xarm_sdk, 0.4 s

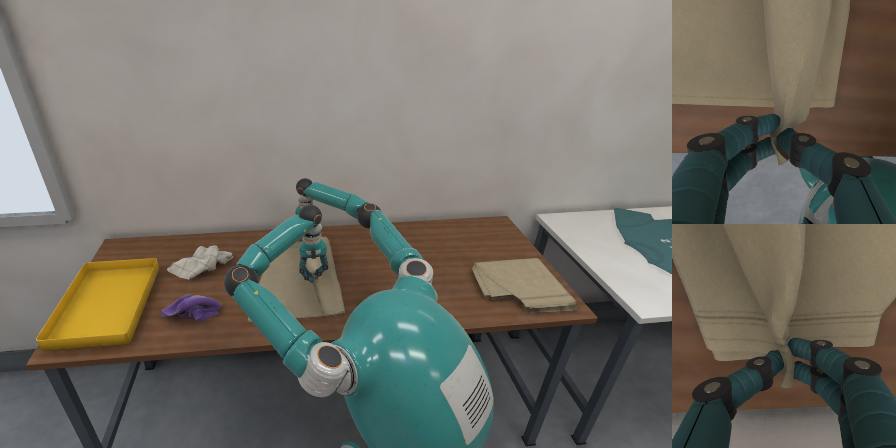R 701 -380 871, 9 -11 -99, 72 69 -1, 1, tips 0 -7 146, 12 11 146, -12 12 147. L 397 -81 965, -2 -3 -100, -71 -70 3, 0, tips 0 2 144, 12 -11 146, -12 -12 146. Base. Camera -381 788 1877, 53 -67 -52, -78 -62 0
right.set_servo_cartesian([701.0, -379.7, 871.4, -179.4, 7.9, 133.9])
right.set_gripper_position(8)
right.move_thumb(0.0, -6.9, 145.6)
right.move_index(11.5, 11.0, 146.3)
right.move_middle(-11.5, 11.6, 146.7)
left.set_servo_cartesian([397.1, -81.2, 964.6, 178.0, -0.2, -45.7])
left.set_gripper_position(0)
left.move_thumb(0.0, 1.6, 143.6)
left.move_index(11.5, -10.7, 146.4)
left.move_middle(-11.5, -12.2, 146.5)
base.move(0.0, 0.0, 0.0)

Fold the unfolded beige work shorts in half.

right.set_servo_cartesian([702.9, -376.9, 872.8, -176.4, 8.8, 134.4])
right.set_gripper_position(0)
right.move_thumb(0.0, 20.3, 129.0)
right.move_index(11.5, -9.4, 136.7)
right.move_middle(-11.5, -10.0, 136.9)
left.set_servo_cartesian([421.0, -56.4, 951.0, 163.7, -0.3, -45.5])
left.move_thumb(0.0, -19.7, 130.0)
left.move_index(11.5, 8.6, 137.2)
left.move_middle(-11.5, 7.5, 136.9)
base.move(0.2, 0.2, 0.0)
